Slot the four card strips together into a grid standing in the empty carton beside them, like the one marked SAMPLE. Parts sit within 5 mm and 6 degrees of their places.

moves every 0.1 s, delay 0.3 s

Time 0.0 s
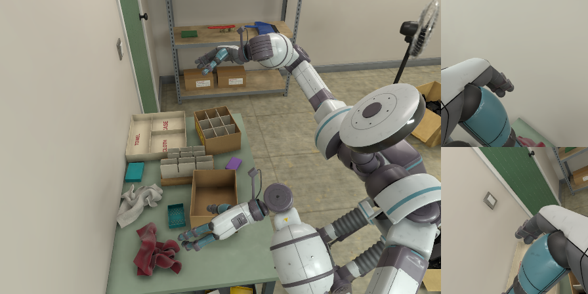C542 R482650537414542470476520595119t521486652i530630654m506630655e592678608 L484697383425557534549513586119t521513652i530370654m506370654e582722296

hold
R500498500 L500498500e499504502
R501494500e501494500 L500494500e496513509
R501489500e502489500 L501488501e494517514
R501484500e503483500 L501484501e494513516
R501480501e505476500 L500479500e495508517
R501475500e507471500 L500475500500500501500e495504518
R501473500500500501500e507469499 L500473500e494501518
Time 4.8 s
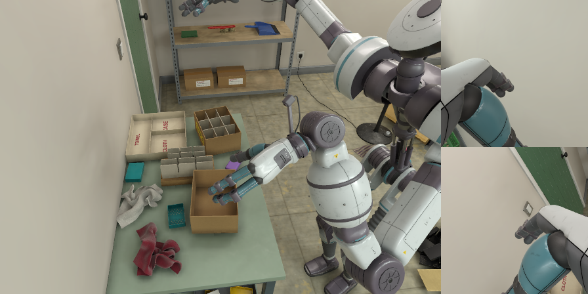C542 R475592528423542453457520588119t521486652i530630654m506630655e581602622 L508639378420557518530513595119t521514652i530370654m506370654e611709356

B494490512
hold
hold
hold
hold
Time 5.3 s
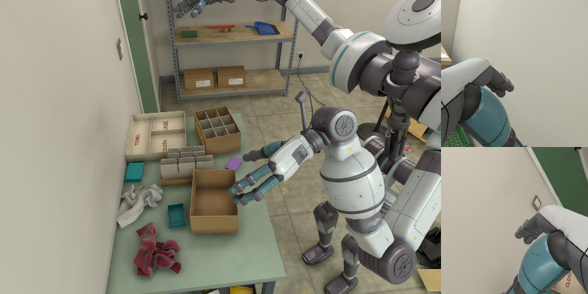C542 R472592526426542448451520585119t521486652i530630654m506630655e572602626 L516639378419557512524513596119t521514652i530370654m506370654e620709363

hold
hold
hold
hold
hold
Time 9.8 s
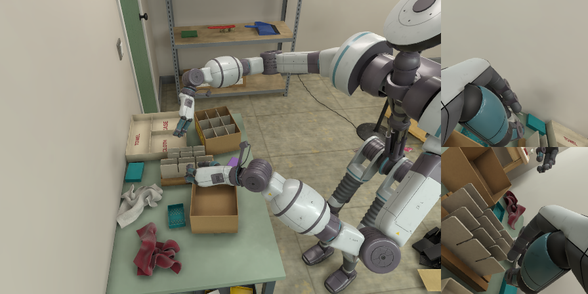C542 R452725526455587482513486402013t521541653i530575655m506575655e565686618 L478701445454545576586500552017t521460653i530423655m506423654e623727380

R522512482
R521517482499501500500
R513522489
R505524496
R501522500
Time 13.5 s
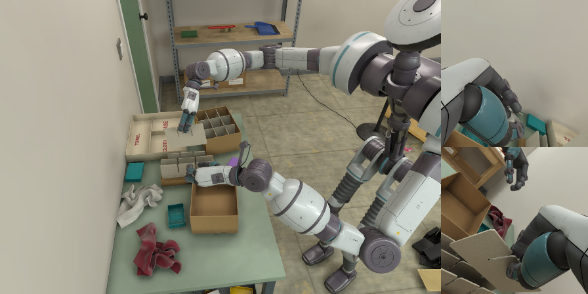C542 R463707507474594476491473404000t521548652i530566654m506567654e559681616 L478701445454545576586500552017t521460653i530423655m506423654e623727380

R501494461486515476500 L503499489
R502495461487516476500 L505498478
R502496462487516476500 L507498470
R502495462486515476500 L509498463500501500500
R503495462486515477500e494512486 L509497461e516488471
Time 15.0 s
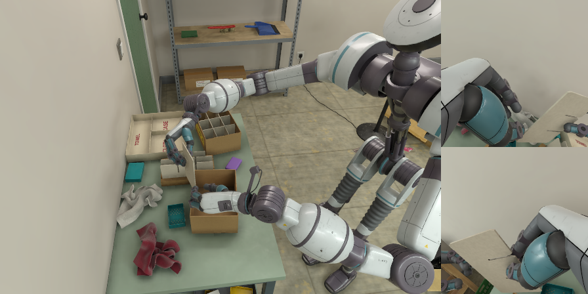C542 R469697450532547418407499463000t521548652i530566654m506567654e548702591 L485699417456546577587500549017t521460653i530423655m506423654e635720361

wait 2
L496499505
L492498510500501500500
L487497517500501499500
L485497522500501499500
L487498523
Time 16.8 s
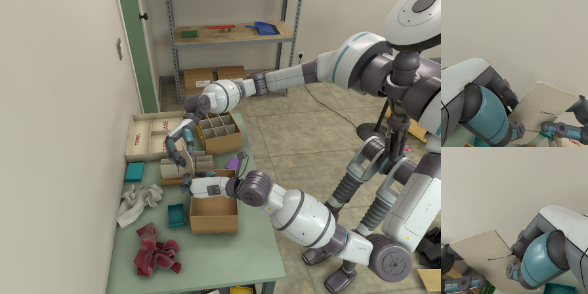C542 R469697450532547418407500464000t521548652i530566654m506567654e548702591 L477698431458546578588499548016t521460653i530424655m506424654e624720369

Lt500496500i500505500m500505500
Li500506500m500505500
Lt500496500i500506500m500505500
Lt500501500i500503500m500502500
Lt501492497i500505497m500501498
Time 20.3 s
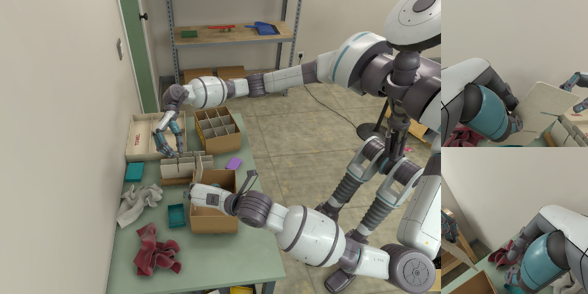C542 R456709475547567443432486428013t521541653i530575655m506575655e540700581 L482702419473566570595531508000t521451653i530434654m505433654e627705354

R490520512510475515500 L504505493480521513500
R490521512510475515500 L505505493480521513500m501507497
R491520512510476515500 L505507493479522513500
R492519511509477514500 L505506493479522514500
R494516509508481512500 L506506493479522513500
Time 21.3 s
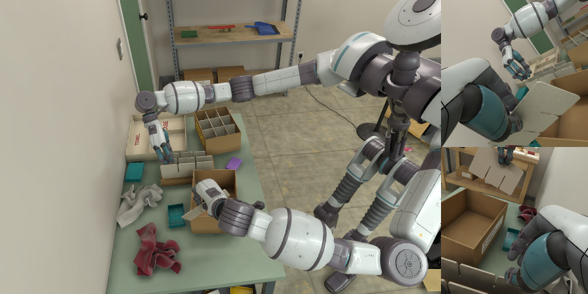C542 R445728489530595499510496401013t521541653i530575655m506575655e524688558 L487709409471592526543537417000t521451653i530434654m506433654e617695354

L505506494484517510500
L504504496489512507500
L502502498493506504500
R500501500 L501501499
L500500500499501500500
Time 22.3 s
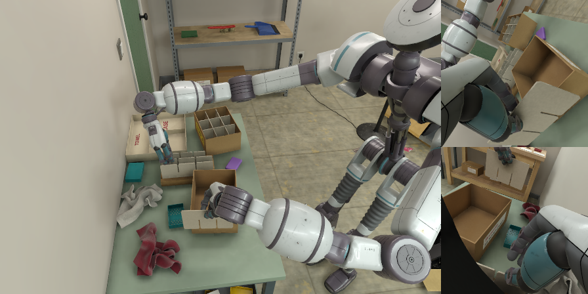C542 R445729489529596500512497401013t521541653i530575655m506575655e524688557 L490713405455589505501506400000t521451653i530434654m506433654e616689352

R498518501
R499518500
R500516499e501502499
R500515498500500501500
R500513498
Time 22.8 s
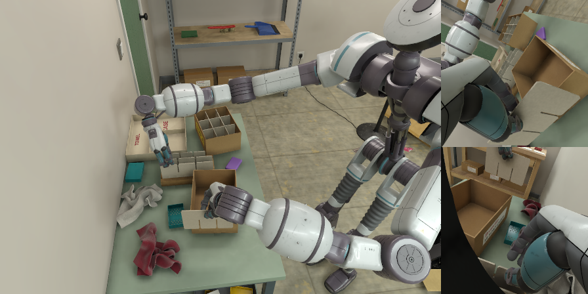C542 R444735490529596500512497401013t521541653i530575655m506575655e524690555 L490713405455589505501506400000t521451653i530434654m506433654e615689352

R501511498
R500508499
R500504499
hold
hold
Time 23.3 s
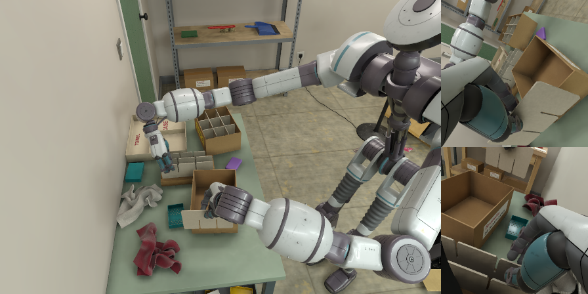C542 R444742489528596500512497401013t521541653i530575655m506575655e525691554 L490713405455589505501506400000t521451653i530434654m506433654e616689352

hold
Rt500504500i500496500m500496500
Rt500505500i500494500m500495500
Rt500505500m500495500
Rt500505500i500494500m500494500
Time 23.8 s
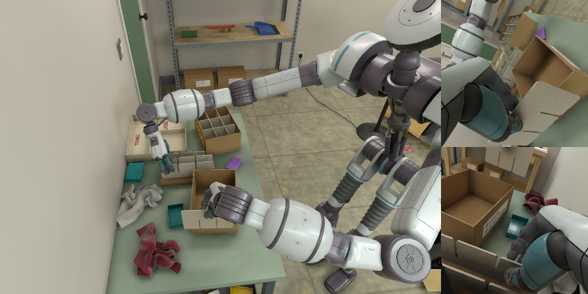C542 R444743489528596500512497401013t521541653i530575655m506575655e525691554 L490713405455589505501506400000t521451653i530434654m506433654e616689352

Rt500504500i500494500m500494500
Rt500505500
Rt501508497i500495497m500498498
Rt502517493i500490495m500496496
Rt503524490i499486493m500494496
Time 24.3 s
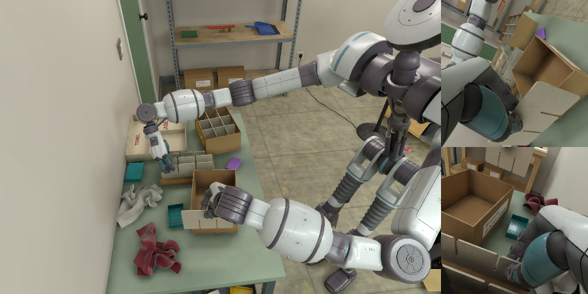C542 R444743489528596500512497401000t521546654i530567656m506567655e525691554 L490713405455589505501506400000t521451653i530434654m506433654e616689352

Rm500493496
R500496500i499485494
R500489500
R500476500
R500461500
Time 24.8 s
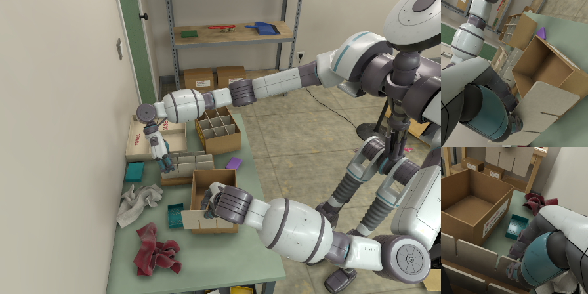C542 R444743489528596500512497401000t521549653i529566654m505567654e525691554 L490713405455589505501506400000t521451653i530434654m506433654e616689352

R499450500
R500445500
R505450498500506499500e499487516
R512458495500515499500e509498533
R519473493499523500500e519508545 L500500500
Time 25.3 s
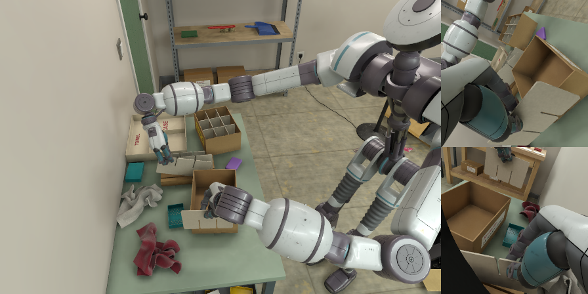C542 R444725489528596500512497401000t521549653i530566655m505567654e523685557 L490713405455589505501506400000t521451653i530434654m506433654e615689352

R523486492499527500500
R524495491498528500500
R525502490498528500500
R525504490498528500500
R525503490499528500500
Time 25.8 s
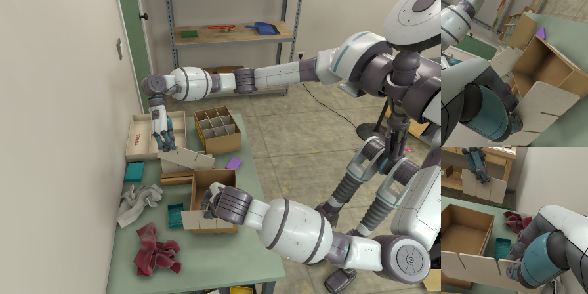C542 R453709485526596491478497403000t521549653i530566654m505567654e532687579 L490713405455589505501506400000t521451653i530434654m506433654e615689352

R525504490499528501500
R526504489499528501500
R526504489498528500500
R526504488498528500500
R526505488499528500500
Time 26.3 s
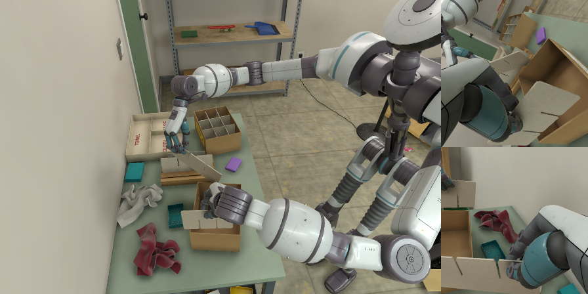C542 R464710480518596480437496423000t521549652i530566655m505568654e542688595 L490713405455589505501506400000t521451653i530434654m506433654e616689352

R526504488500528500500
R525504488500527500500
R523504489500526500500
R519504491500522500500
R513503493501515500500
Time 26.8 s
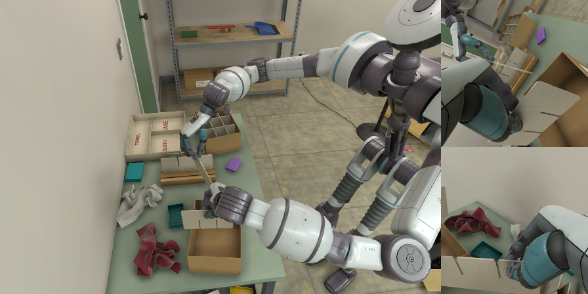C542 R479712473503596471405494469000t521549652i530566655m505568654e548691600 L490713405455589505501506400000t521451653i530434654m506433654e616689352

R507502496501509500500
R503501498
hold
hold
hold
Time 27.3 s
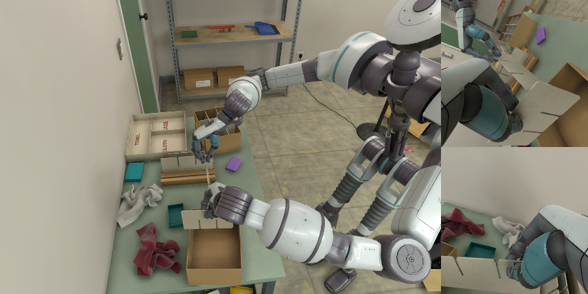C542 R486713470494595471400493498000t521549652i530566655m505568654e547699593 L490713405455589505501506400000t521451653i530434654m506433654e615689352

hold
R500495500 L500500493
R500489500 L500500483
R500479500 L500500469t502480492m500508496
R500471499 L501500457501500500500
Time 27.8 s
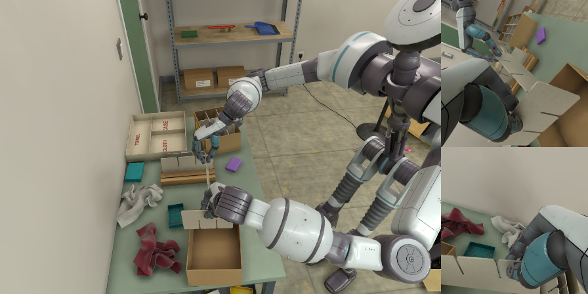C542 R486713470494596471400493498000t521549652i530566655m505568654e547699593 L490713404455589505501506400000t521451653i530434654m506433654e616689352

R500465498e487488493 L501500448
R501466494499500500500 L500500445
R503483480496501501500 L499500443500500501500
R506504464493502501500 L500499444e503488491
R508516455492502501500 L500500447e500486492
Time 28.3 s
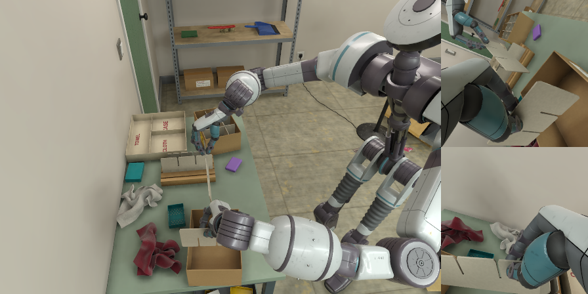C542 R486700470494596471400493498000t521549652i530566655m505568654e543696591 L490713384455589506501507400000t521451653i530434654m505433654e619688349

R508518453491502502500 L500499451
R509518454491503502500 L500499463
R509519455491503502500e505528467 L500500478
R509518455490503502500e506527468 L500500491499500500500
R508517455490502502500e508527468
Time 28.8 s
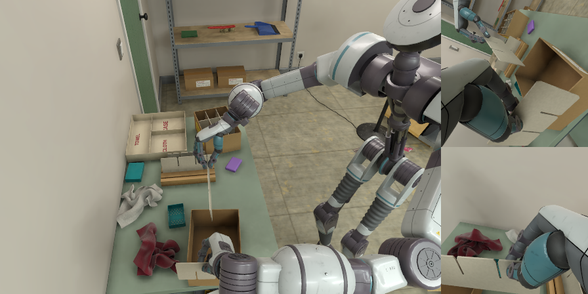C542 R490703447490590458400491503000t521549652i530566655m505568654e541709572 L491713355454589507501508400000t521451653i530434654m505433654e619681345

R509518457491502502500e510527467 L500501500
R508515460492502502500e510522470
R506513470494502502500e509517478
R504510482496501501500e507511487
R502505492
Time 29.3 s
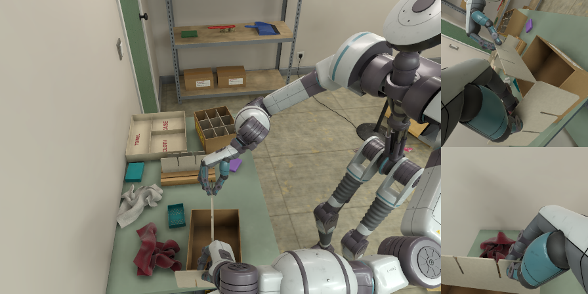C542 R495712423486582444401489509000t521549652i530566655m505568654e545722555 L491713353454589506501507400000t521451653i530434654m505433654e618680345

R500501498
hold
hold
R500502500499501501500
R501505501
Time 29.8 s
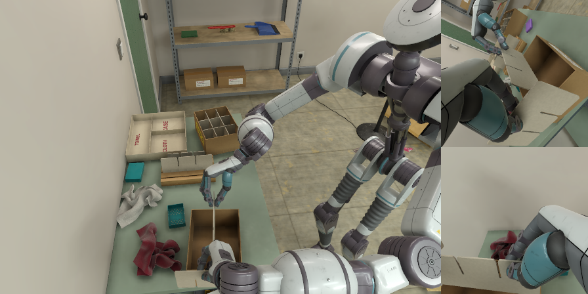C542 R496714418485580441401489510000t521549652i530566655m505568654e547725551 L491713353454589506501507400000t521451653i530434654m505433654e618680345

R501510501499500500500
R500513501
R500521500t503521492i499484493m501492496
R500528500e510507507
R501534500e511508508
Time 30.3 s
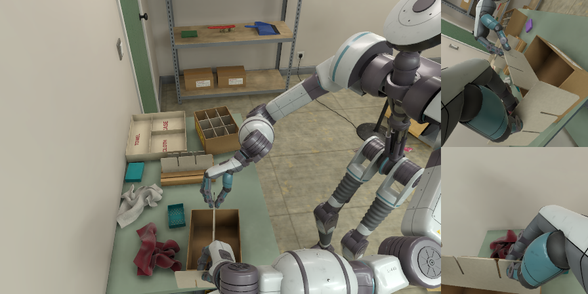C542 R496718418484579440401488511000t521549652i530566655m505568654e549727553 L491713353454589506501507400000t521451653i530434654m505433654e618680345

R500535501e513508509
R500532504e513508510
R500525508e511505512 L500499501
R501516514e508501516 L500501504
R500506519e505496521 L500500509
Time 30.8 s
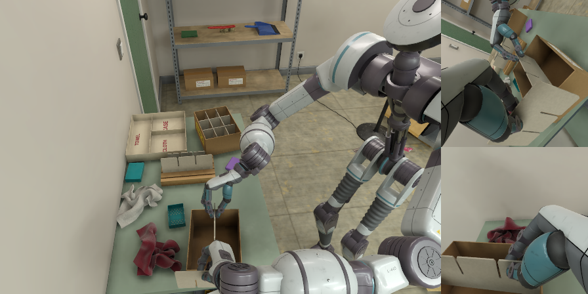C542 R496733418484579440401488511000t521549653i531566654m506568654e554730556 L491713353454589506501507400000t521451653i530434654m505433654e618680345

R499500527e504492527 L500499518
R500500532e505491532 L500501526
R500500534e506489535 L500501531
R499500534e506486535 L500499532
R499499533e506484535 L500499532
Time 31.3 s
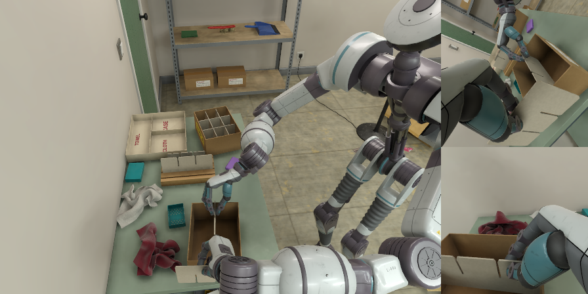C542 R496738430484579440401488511000t521549653i531566654m506568654e558729569 L491713360454589506501507400000t521451653i530434654m505433654e619682346

R500500533500500500500e507483534 L500500533
R500501534e508483535 L500501533
R499500534e508480534 L500500533
R499500533e508478534 L500500533
R499500533e508477533 L500499533
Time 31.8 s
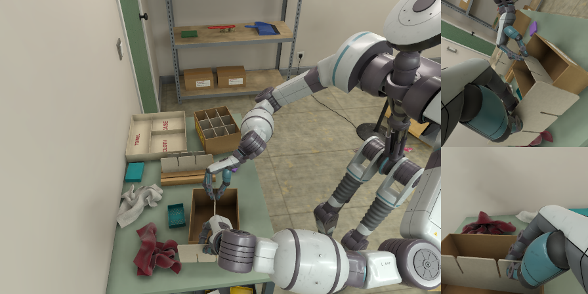C542 R495738448484579440401488511000t521549653i531566654m506568654e562720588 L490713377454589505501507400000t521451653i530434654m505433654e620686347

R500501530e507478530 L500500532
R500501527e506479526 L500501532
R500499521e505481520 L500499530
R500500515e504485515 L500500528
R500500510 L500500521
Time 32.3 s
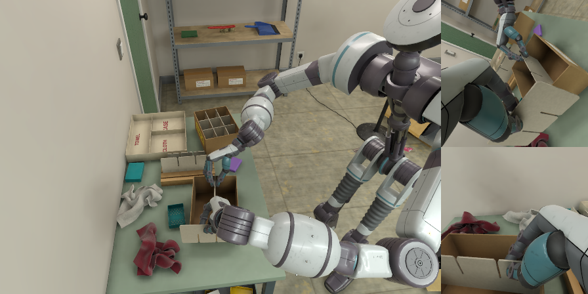C542 R495739464484579440401488511000t521549653i531566654m506568654e565709604 L490713394454589505501507400000t521451653i530434654m505433654e618689350

R500500507 L500501513
L500501506
hold
hold
hold
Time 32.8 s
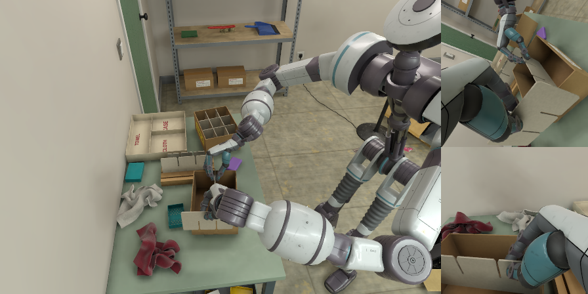C542 R495739469484579440401489511000t521549653i531566654m506568654e567704609 L490713404454589506501507400000t521451653i530434654m505433654e616690352

R498501500
R495501500
R492501500 L501500505
R489502500 L502500512
R487503500501500499500 L505501523500501500500
R486504500 L507502532
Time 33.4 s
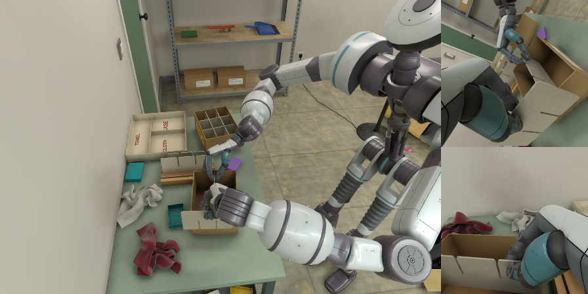C542 R493739469484579440401489511000t521549653i531566654m506568654e566704608 L490713404454589506501507400000t521451653i530434654m505433654e616690352

R489505499 L508502538e497505505
R494509500 L508502541e496504505
R498509500 L508502540500501500500
R500508500 L507502539
R500506500 L504503535
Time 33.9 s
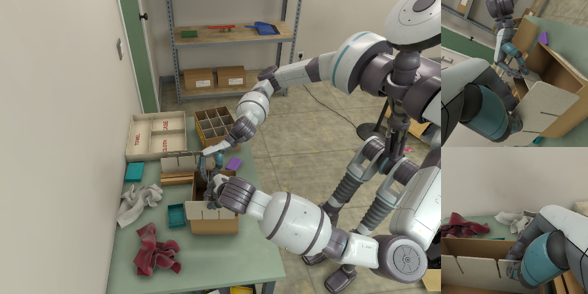C542 R487741469485579441401489511000t521549653i531566654m506568654e565705606 L492714419454589506500507400000t521451653i530434654m505433654e615693355

R500504500 L502504531
L501504522
L500502513
R500500500 L500501506
hold
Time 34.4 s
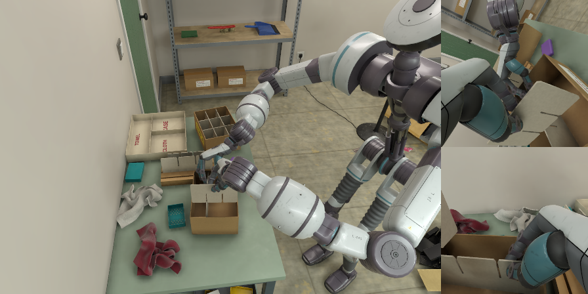C542 R487745469485579441401489511000t521549653i531566654m506568654e566707606 L495715438454589506499507400000t521451653i530434654m505433654e611695360

hold
hold
L499502500
L498504501
L498507501499500500500
L499508500
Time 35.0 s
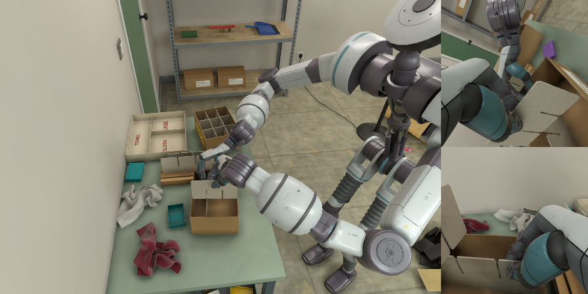C542 R487744469485579441401489511000t521549653i531566654m506568654e566707606 L495716440454589506499507400000t521451653i530434654m505433654e610696360

L500508500
L500508500
L500508500
L500508500
L500510500
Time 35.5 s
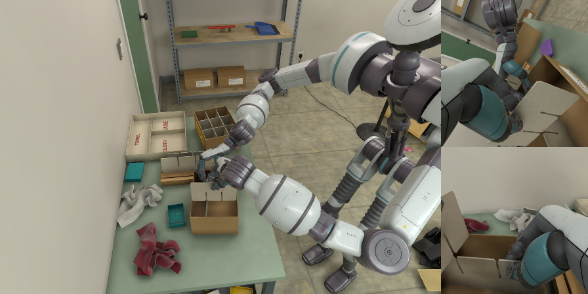C542 R487745469485579441401489511000t521549653i531566654m506568654e566707606 L494719440454589506499506400000t521451653i530434654m505433654e611697361

L500513500
Rt504521492i498483492 L500516500
L499517500
L499514500
Ri500485493m501492497 L499511499
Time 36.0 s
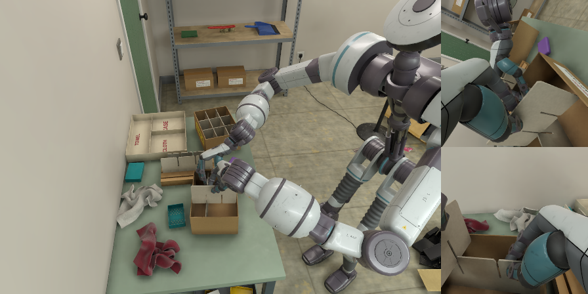C542 R487745469485579441401489511000t521549653i531566654m506567654e566707606 L494725441454589506499506400000t521451652i530434654m505434654e612700362

L500507499
hold
hold
hold
L499502501
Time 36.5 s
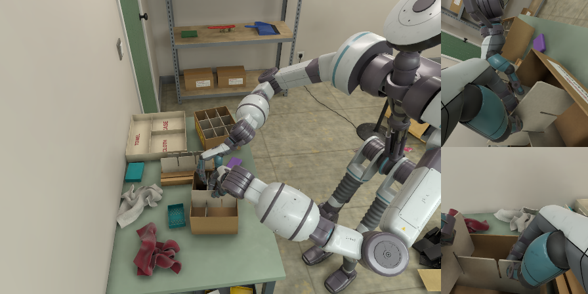C542 R487745469485579441401489511000t521549653i529566654m506567654e566707606 L494730440454589506499506400000t521451652i530434654m505434654e613702363

L499505501499500499500
L499507501
L499508501499500499500e498498501
L499510501
L499510500t501480492
L500514500
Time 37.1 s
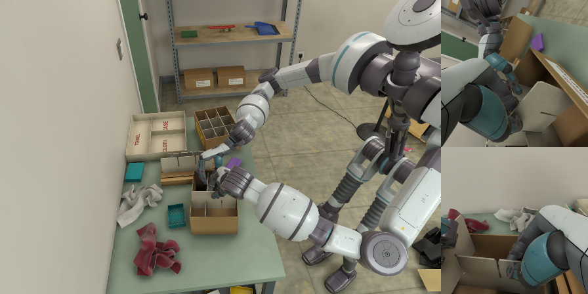C542 R487745469485579441401489511000t521549653i529566654m506567654e566707606 L494732441455589505500505400000t521451652i530434654m505434654e612702364

L500517500
L499520500
L499519500
R499500500499499499500 L499516500
L500512500
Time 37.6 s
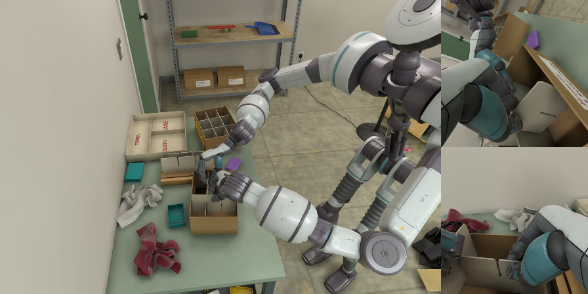C542 R487745469485579441401489511000t521549653i529566654m506567654e566707606 L494739441455589505500505400000t521452652i530434654m505434654e614705365

R500500500499499500500 L500509500
L499507500
hold
hold
hold
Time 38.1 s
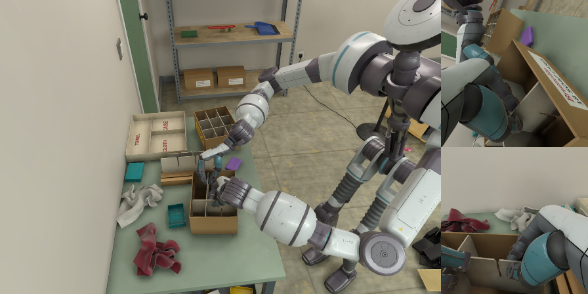C542 R487745469486579440401490509000t521549653i529566654m506567654e566706606 L494746441455589505500505400000t521452652i530434654m505434654e614708366

Rt502511496i500492497m500496498 Lt500490497i499508497m501504498
Rt499500500i500499500m500499500 Lt501500500i500501500m500501500
Rt500499500i500501500m500501500 Lt500501500i500499500m500499500
hold
Rt501500500i500501500m500501500 Lt500500499i500499500m500499500
Rt500499500i500501500m500501500 Lt500500499i500499500m500498500
Rt500495500i500505500m500506500 Lt500504500i500494500m500494500
Rt500494500i500506500m500508500 Lt500506500i500492499m500494500
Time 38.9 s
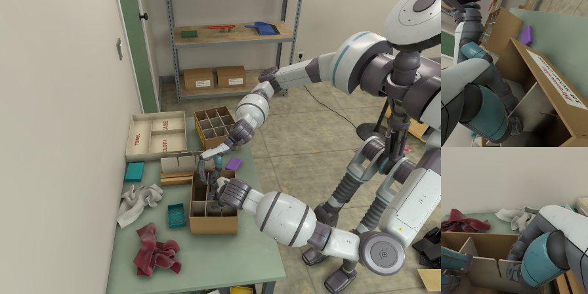C542 R487745469486579440401490509001t521547653i529568654m506568655e566706606 L494746441456590504500505400001t521454653i530433655m505432654e614708366

Rt501495500i501505500m500506500 Li500494500
Rt501498500m500502500 L500500500t501502500
R500499500 L500498500t501500501m500499501
R500496500 L500495500
R500489500 L500488500
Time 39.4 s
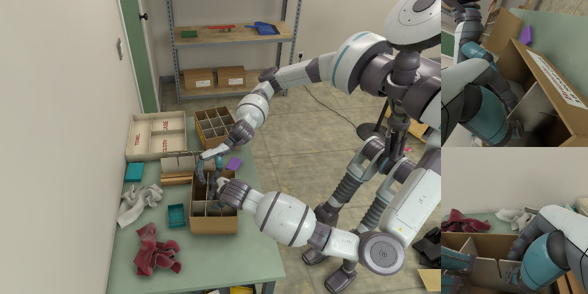C542 R487745469486579440401490509013t521541653i530574654m506576655e566706606 L493746441456589504500505400014t521460652i530425655m505426654e614708366

R500482500e492489503 L500481500
R499474500 L500472500501499500500e495487493
R499468500500499500500 L500466499501498498500
R493468504502493501500 L498468498504493496500
R483477511504482502500 L495481497508485492500
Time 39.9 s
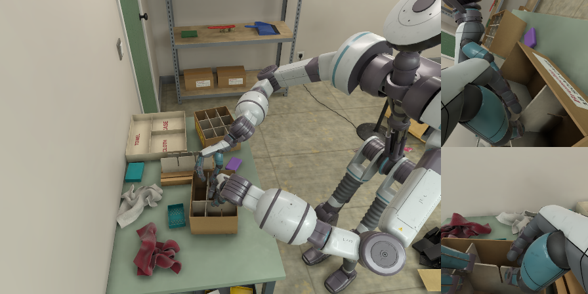C542 R487738469486579440401490509013t521541653i530574654m506575655e563702607 L494739441456589505500505400013t522459653i530425655m505425655e613705364

R476485516505475503500 L494494496510480490500
R474491517504475503500m499500500 L493498496509480491500
R476496516504477503500 L495502496508481492500
R478497514503479503500 L496502496508483493500
R481497513503481503500 L496500496507485493500
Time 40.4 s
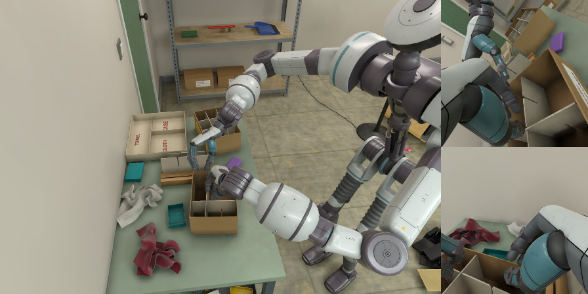C542 R480727474501583444403486478013t521541653i530574655m506575655e556681614 L492729439466594506527516405013t522459653i530425655m505425655e613702363

R481498513503482502500e489486495 L496500497507486494500
R481499512503482502500e489494492 L496501497507485494500
R481499512503481503500 L496502497507485493500
R482499511504480503500 L495500496507485493500
R479498513505478503500e487523478 L495501496508482492500
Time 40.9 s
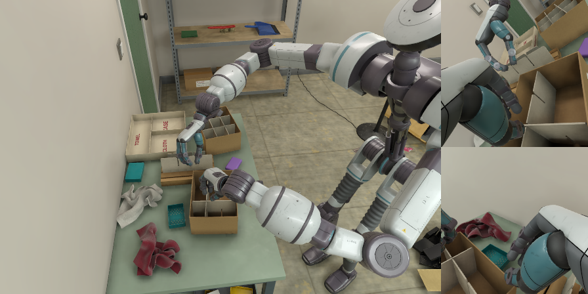C542 R470726481516586452418485445013t522541653i530574655m505575655e551671613 L490730438476596511555523420013t522459653i530425655m505425655e615706364

R477499515505474503500e481525469 L494502495510479491500
R476500516505471503500 L494502494510478490500
R474499515506471504500 L494501494510477489500
R475502515507471504500 L494502494511477489500e503506503
R476503515507471504500 L494501494511477490500
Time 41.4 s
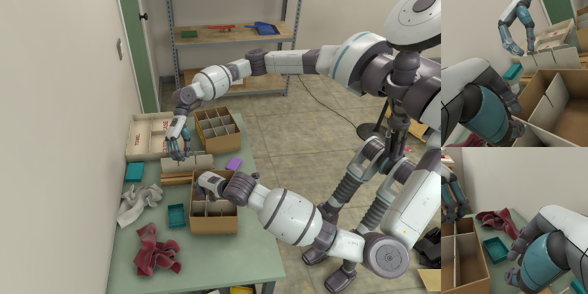C542 R459726489528591469450486415013t522541653i530574655m505575655e542681600 L488730435487597521582523448013t522459653i530425655m505425655e616709365

R477505515507472504500 L495502494510478490500
R479507514507474504500 L496502496509479491500
R484507510506480503500 L496501497507484493500
R490504507504487502500 L497500498505489496500
R495502504503493501500 L499501498502494498500
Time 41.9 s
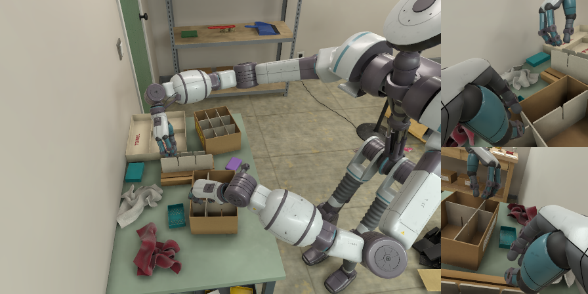C542 R446727498530595492499492400013t522541653i530574655m505575655e527682574 L485731433493593536599512489013t522459653i530425655m505425655e617713368

R498501502
hold
hold
hold
hold
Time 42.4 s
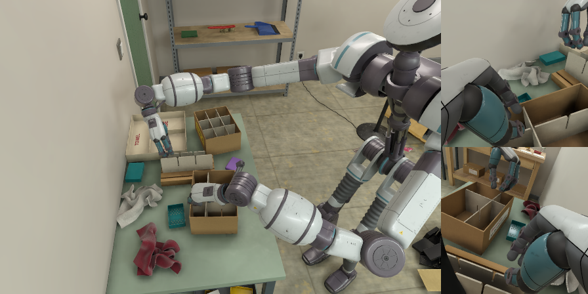C542 R443728500529596499512496401013t522541653i530574655m505575655e523680566 L484731432493592540600508500013t522459653i530425655m505425655e617714370

R500505500501500500500 L501504500
R500511500501499500500 L502509500500500499500
R500517500501499500500 L502515500
R499519500 L501517500
R500519499 L500518500
R500516497 L500516500
